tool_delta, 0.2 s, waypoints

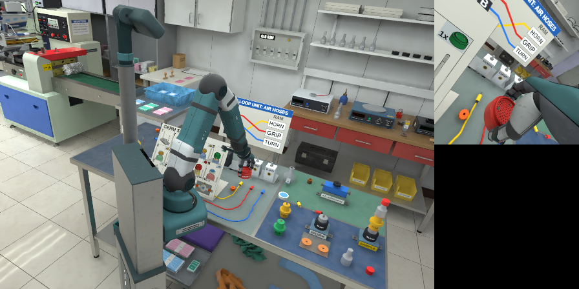R 210 789 1229, 0 100 0, 65 0 76, 63, tips 15 4 124, 24 81 125, 6 82 125. Base. Camera 1786, 4 47 88, 100 -9 0

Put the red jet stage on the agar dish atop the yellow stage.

R499500500500500500485t502521499i499490499m500489498 B500500518
